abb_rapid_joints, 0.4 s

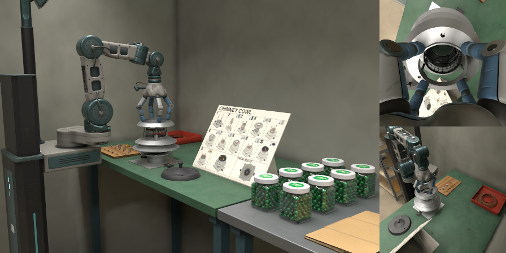R joints 72 -62 -12 119 0 73 6, 372 -207 209, 0 0 -100, 96 -29 0, 94, tips 0 -56 157, 56 0 157, 0 57 157, -57 0 157. Torso joints 583. Base. Camera -610 -1707 437, 61 78 -15, 78 -62 -1
MoveAbsJ [72.3,-61.7,-12.0,118.7,-0.1,73.1,6.3], vmax, fine, tool0;
g_MoveTo 93.9;
Set_thumb [0.0,-56.2,157.2];
Set_index [56.0,0.0,157.3];
Set_middle [0.0,56.7,157.3];
Set_ring [-57.1,0.0,157.3];
Set_torso [582.6];
Set_base [0.0,0.0,0.0];

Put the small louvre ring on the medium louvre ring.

MoveAbsJ [72.4,-61.8,-11.4,120.6,-0.1,70.8,6.3], vmax, fine, tool0;
g_MoveTo 79.0;
Set_thumb [0.0,-47.4,156.4];
Set_index [44.6,0.0,155.6];
Set_middle [-2.0,43.8,155.9];
Set_ring [-43.5,0.0,155.6];
